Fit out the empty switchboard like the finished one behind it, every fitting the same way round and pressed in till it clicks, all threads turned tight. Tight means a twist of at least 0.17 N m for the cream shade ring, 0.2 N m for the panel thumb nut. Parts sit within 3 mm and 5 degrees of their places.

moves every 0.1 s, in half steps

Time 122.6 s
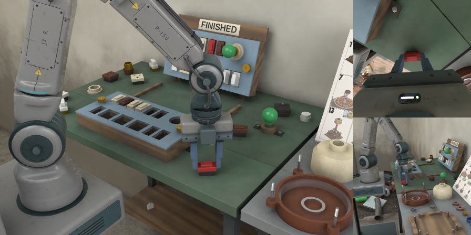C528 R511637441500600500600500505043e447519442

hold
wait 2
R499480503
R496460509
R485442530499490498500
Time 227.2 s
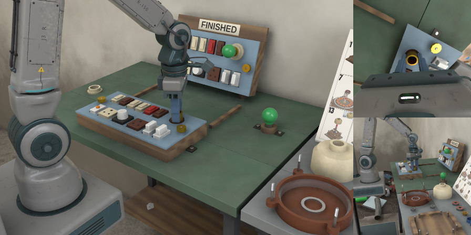C528 R494629488500600500484500401029e437517450

R502496499
hold
hold
R500500500500500500500
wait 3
R500500500500500500527
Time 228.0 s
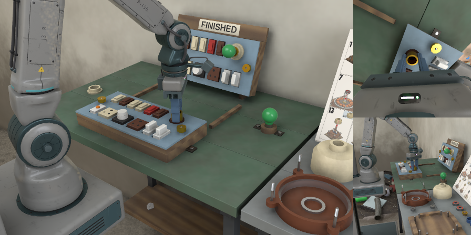C528 R494629488500600500484500401029e437517449

hold
hold
hold
R500492500
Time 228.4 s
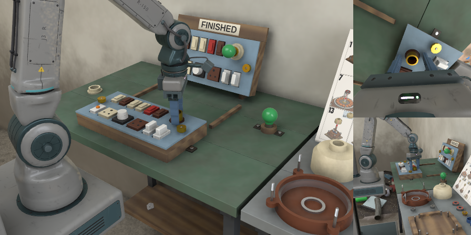C528 R494629488500600500484500401056e437517449

R500472500
R488458511500494500500
R463458540500480500500
R439468570500462500500
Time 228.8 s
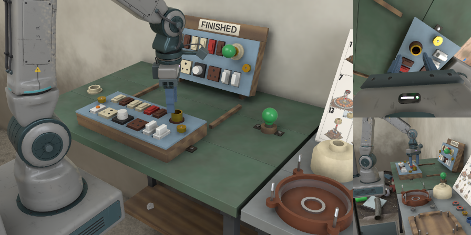C528 R490621494500600500494500400056e432516447

R421482587500440500500
R415492593498424501500
R414498595498412501500
R414502595501406502500
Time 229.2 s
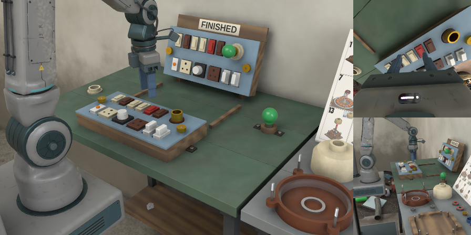C528 R472620513501600499549499413056e430516450

R414506595501404502500
R415508593500402500500
R416510594500402500500
R416512594501404502500
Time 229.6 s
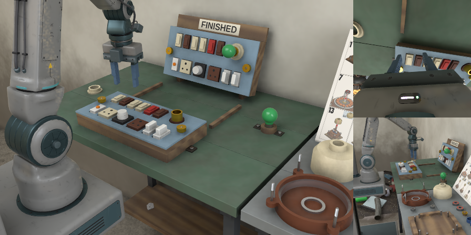C528 R454621533501600499594499467056e432518459

R416516594501408502500
R414518595501414502500
R413520594500422500500
R418524591500440500500
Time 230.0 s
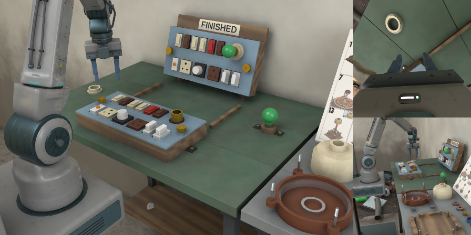C528 R436625553500600499596500526056e437523474

R427528581500466500500
R439528570503488501500
R452528553503498501500
R469524534
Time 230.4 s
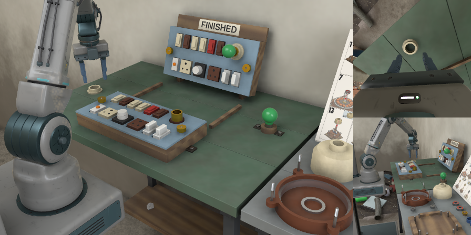C528 R423631566500600499593500536056e437531489

R485520518
R493514508
R499508503500500500500
hold
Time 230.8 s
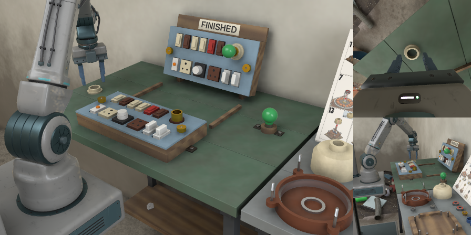C528 R422634568500600499593500536056e436533492

hold
hold
R500510500
R500520500
R500526500
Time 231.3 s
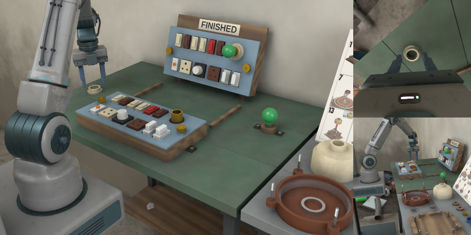C528 R422636568500600499593500536056e437534493

R500524500
R500518500
R500514500
hold
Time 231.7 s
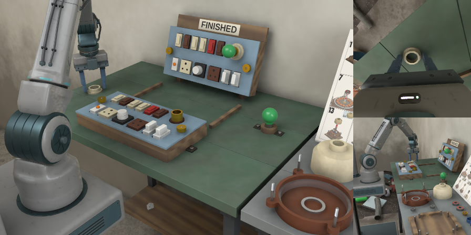C528 R422640568500600499593500536056e437535495

hold
hold
R502500499500500500472
hold
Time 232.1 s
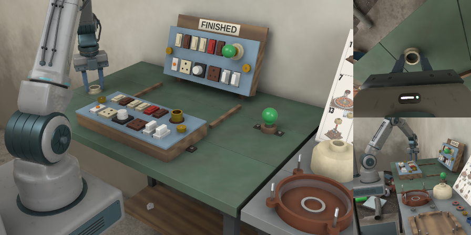C528 R422640568500600499593500536040e437535495

hold
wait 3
R503480494
R509462483
R524448457
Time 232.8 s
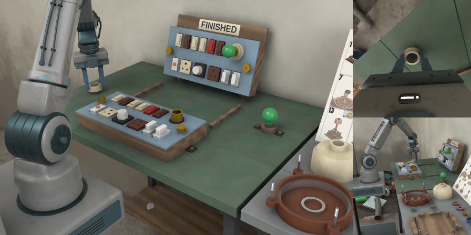C528 R423636566500600500593500536040e437533492

R538448430
R555452411
R565458400
R570464397
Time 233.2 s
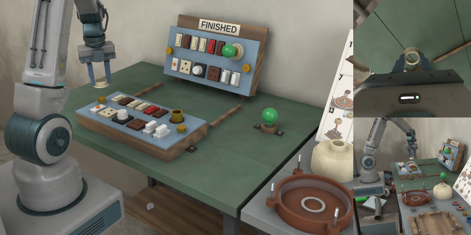C528 R434627549500600500593500536040e436523474

R573470398497494499500
R577474401497474499500
R581478403498450501500
R583480404500432500500
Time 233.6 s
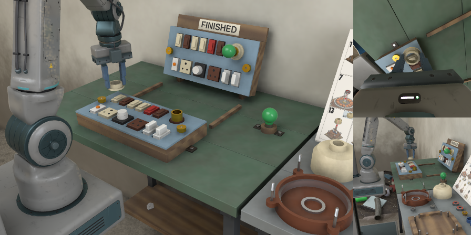C528 R450621528500600499585500552040e431517456

R587482406500422500500
R589486410499414498500
R592488411499410498500
R593492412499408498500
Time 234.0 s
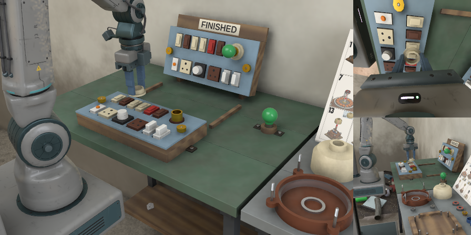C528 R468618509500600500541500591040e426515446

R595496416500412500500
R591502425498424501500
R583506436499438498500
R567510452499454498500
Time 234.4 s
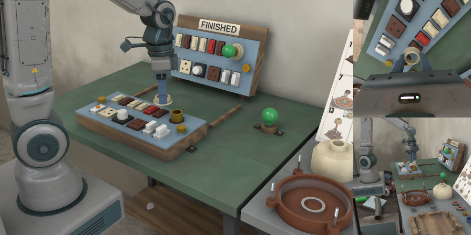C528 R487618493500600500487500599040e429515445

R547514466499468498500
R529516481500482500500
R514514492500492500500
R505508497
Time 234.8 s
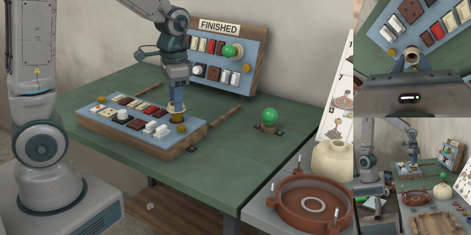C528 R494621489500600500472500596040e433516446

R502504499
hold
hold
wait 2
R500502500
